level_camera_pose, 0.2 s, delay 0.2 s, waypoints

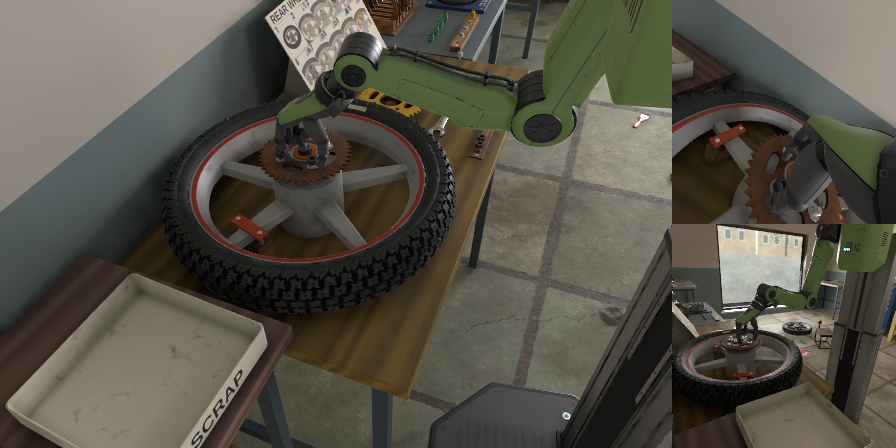R -94 600 788, -2 100 -3, -91 0 41, 33, tips 14 11 125, 15 75 125, 7 43 74, -10 40 66. Base. Camera 777, -4 70 71, 100 6 0
R476650447498600497409500541033t500500500i500500500m500500500r500500500 B500500500

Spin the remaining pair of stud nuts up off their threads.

R478650450499600497409500541030t501504499i499500500
